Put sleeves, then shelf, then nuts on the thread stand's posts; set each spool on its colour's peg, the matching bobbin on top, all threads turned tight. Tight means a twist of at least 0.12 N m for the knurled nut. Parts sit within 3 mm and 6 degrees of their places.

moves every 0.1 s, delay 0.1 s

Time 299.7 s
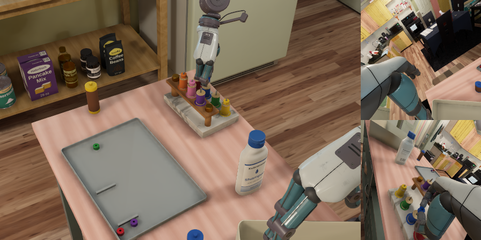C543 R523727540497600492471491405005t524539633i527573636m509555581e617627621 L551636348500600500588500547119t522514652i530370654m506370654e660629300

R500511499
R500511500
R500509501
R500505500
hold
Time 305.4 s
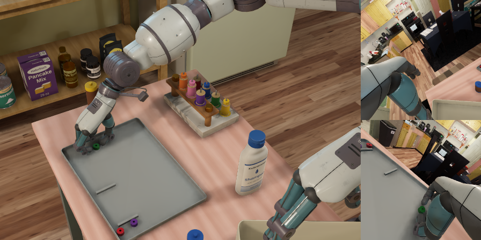C543 R442749486495600495428493431015t524533633i526583635m509554593e551658568 L550636348500600500588500547119t522514652i530370654m506370654e660629300

R500501500
Rt500499501
Rt500502501i500497500
Rt500503501i500495501
Rt500504500
Rt500503500i501495500
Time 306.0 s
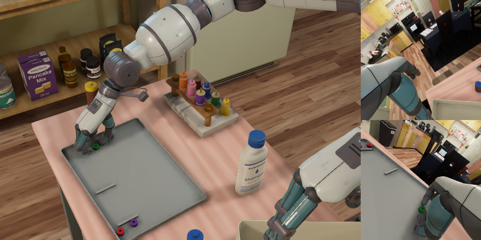C543 R442749486495600495428493431011t524536633i526580636m509554593e551658567 L551636348500600500588500547119t522514652i530370654m506370654e660629300

Ri501494499
Rt500502501i501494500
Ri501495500
Rt500499500i500500499
Rt500501499i500498498m500500497
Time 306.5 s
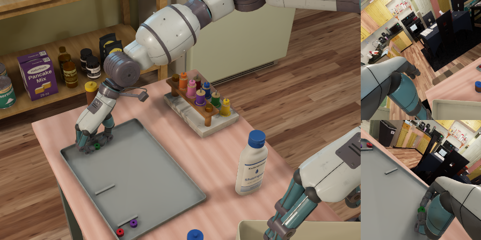C543 R442748486495600495428493431005t524538633i527574636m509554593e551658567 L551636348500600500588500547119t522514652i530370654m506370654e660629300

Rm500499496
R500498500t500503499i500496499
R500493500m500500496
R502481501t501504499m500500496
R506466503500499500500m500500496e505482513
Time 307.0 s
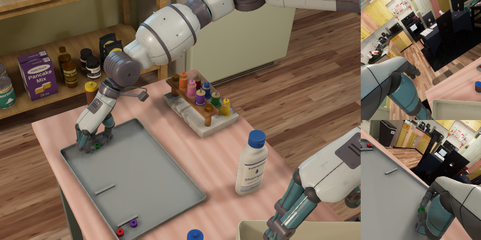C543 R442747486495600495428493431005t524538633i527573635m509554587e552657569 L550636348500600500588500547119t522514652i530370654m506370654e660629300

R516460508500497500500m500500496
R532465515500495500500i501496499
R544475521500494499500m500501497
R548477523500494499500
R549478523500494499500
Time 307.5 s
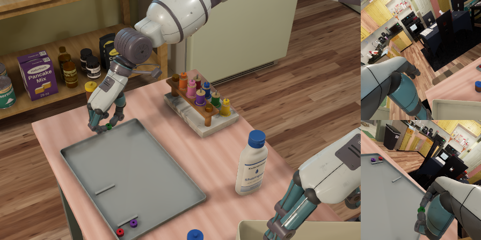C543 R456730493494600495433493427004t524539633i527573636m509555582e563646586 L551637348500600500588500547119t522514652i530370654m506370654e660629300

R550480523500493499500
R549479522499492499500
R549478522499492498500
R549479523500492498500
R549479523500492499500
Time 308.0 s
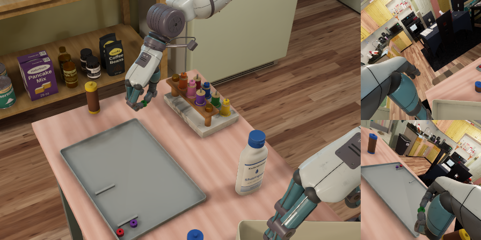C543 R481718505495600495442493419005t524539633i527573636m509555581e583637604 L551636348500600500588500547119t522514652i530370654m506370654e660629300

R549479523500492499500
R549479523499492498500e542484524
R549479523499492498500e543486521
R549479523500492498500e544487519
R549479523500492499500e547486518
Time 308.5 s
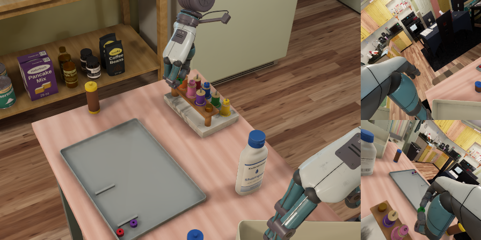C543 R506707517496600494454492412005t524539633i527573636m509555581e606628617 L551637348500600500588500547119t522514652i530370654m506370654e660629300

R550484523500492499500
R546499522500493499500
R539520519500493498500
R526540513500493498500
R511551506500494499500
